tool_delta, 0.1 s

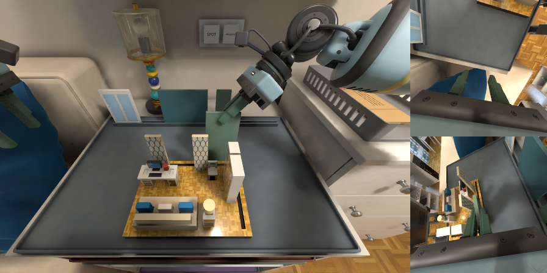R 44 215 281, -66 74 -15, -1 20 98, 7. L -358 195 208, 0 100 0, 0 0 -100, 45. Base. Head 0 45. Camera 392, 0 71 71, 100 0 0

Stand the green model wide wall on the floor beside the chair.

R502493512501501501497 L500500500 B500500500
